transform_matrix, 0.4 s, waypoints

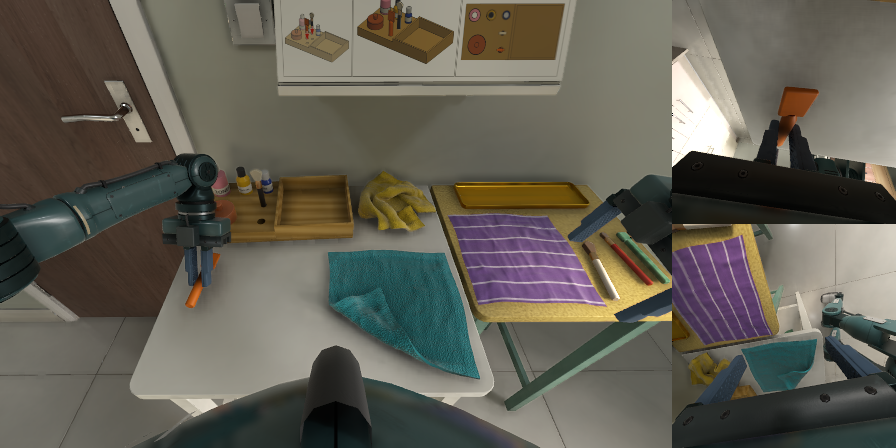R 348 -354 206, 9 17 -98, -100 0 -9, 110. L 449 265 37, -57 4 -82, -8 -100 0, 16. Base. Head 0 46. Camera 110 0 538, 70 0 -72, 0 -100 0
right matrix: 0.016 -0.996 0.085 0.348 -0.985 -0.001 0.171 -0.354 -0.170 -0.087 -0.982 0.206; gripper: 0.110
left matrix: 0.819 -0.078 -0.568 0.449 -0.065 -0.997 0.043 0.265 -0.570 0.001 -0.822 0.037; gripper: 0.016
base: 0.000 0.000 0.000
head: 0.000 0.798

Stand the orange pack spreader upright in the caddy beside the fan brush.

right matrix: 0.016 -0.996 0.086 0.348 -0.985 -0.001 0.171 -0.354 -0.170 -0.087 -0.982 0.206
left matrix: 0.896 -0.069 -0.439 0.465 -0.057 -0.998 0.041 0.257 -0.440 -0.011 -0.898 0.086; gripper: 0.006
head: 0.000 0.797
